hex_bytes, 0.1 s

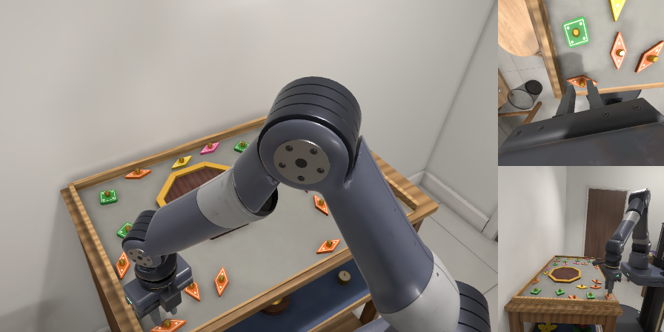R -127 774 433, 0 100 0, 74 0 67, 24. Base. Camera 831, 3 67 74, 100 -4 0

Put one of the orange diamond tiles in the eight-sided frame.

7E480F8467FD7E2800C7A800800800
